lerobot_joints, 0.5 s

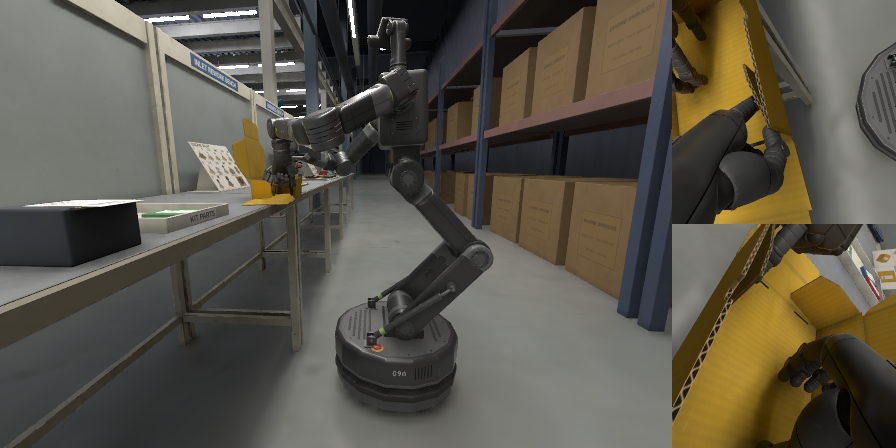R joints 45 15 -42 84 59 -73 -50, 511 -7 838, 21 0 -98, 6 100 2, 60, tips 14 9 124, 21 82 125, 4 86 125, -13 87 122, -28 89 109. L joints 56 43 -61 105 73 -87 -11, 394 173 857, -24 34 -91, -34 85 41, 0, tips 31 -84 88, 30 -141 100, 6 -40 64, -10 -38 58, -21 -38 54. Torso joints 300. Base. Camera 102 1261 938, 12 -98 -18, -99 -11 -2
{"right_j1.pos": 44.9, "right_j2.pos": 15.0, "right_j3.pos": -42.5, "right_j4.pos": 83.9, "right_j5.pos": 58.9, "right_j6.pos": -72.9, "right_j7.pos": -50.1, "right_grip.pos": 62, "right_thumb_x.pos": 14.3, "right_thumb_y.pos": 8.9, "right_thumb_z.pos": 124.0, "right_index_x.pos": 20.7, "right_index_y.pos": 81.9, "right_index_z.pos": 124.8, "right_middle_x.pos": 4.2, "right_middle_y.pos": 85.7, "right_middle_z.pos": 125.4, "right_ring_x.pos": -12.8, "right_ring_y.pos": 87.2, "right_ring_z.pos": 121.8, "right_little_x.pos": -27.5, "right_little_y.pos": 88.8, "right_little_z.pos": 109.1, "left_j1.pos": 55.7, "left_j2.pos": 42.8, "left_j3.pos": -60.9, "left_j4.pos": 105.4, "left_j5.pos": 73.1, "left_j6.pos": -87.5, "left_j7.pos": -10.8, "left_grip.pos": 0, "left_thumb_x.pos": 31.0, "left_thumb_y.pos": -83.6, "left_thumb_z.pos": 87.9, "left_index_x.pos": 30.0, "left_index_y.pos": -141.2, "left_index_z.pos": 99.6, "left_middle_x.pos": 5.6, "left_middle_y.pos": -39.8, "left_middle_z.pos": 63.8, "left_ring_x.pos": -10.1, "left_ring_y.pos": -38.1, "left_ring_z.pos": 58.4, "left_little_x.pos": -21.2, "left_little_y.pos": -37.8, "left_little_z.pos": 54.2, "t1.pos": 299.7, "forward.pos": 0.0, "left.pos": 0.0, "turn_left.pos": 0.0}

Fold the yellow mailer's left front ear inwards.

{"right_j1.pos": 44.6, "right_j2.pos": 14.8, "right_j3.pos": -43.2, "right_j4.pos": 82.8, "right_j5.pos": 57.9, "right_j6.pos": -72.6, "right_j7.pos": -50.2, "right_grip.pos": 64, "right_thumb_x.pos": 15.5, "right_thumb_y.pos": 8.6, "right_thumb_z.pos": 124.2, "right_index_x.pos": 20.6, "right_index_y.pos": 84.8, "right_index_z.pos": 125.0, "right_middle_x.pos": 4.2, "right_middle_y.pos": 85.3, "right_middle_z.pos": 125.4, "right_ring_x.pos": -12.7, "right_ring_y.pos": 87.0, "right_ring_z.pos": 122.1, "right_little_x.pos": -27.6, "right_little_y.pos": 88.6, "right_little_z.pos": 108.7, "left_j1.pos": 54.6, "left_j2.pos": 52.5, "left_j3.pos": -59.4, "left_j4.pos": 105.8, "left_j5.pos": 72.8, "left_j6.pos": -81.5, "left_j7.pos": -16.6, "left_grip.pos": 0, "left_thumb_x.pos": 31.1, "left_thumb_y.pos": -83.4, "left_thumb_z.pos": 86.8, "left_index_x.pos": 25.0, "left_index_y.pos": -144.6, "left_index_z.pos": 96.5, "left_middle_x.pos": 5.6, "left_middle_y.pos": -39.8, "left_middle_z.pos": 63.7, "left_ring_x.pos": -10.3, "left_ring_y.pos": -38.0, "left_ring_z.pos": 58.6, "left_little_x.pos": -20.3, "left_little_y.pos": -37.4, "left_little_z.pos": 54.7, "t1.pos": 299.3, "forward.pos": 0.0, "left.pos": 0.0, "turn_left.pos": 0.0}
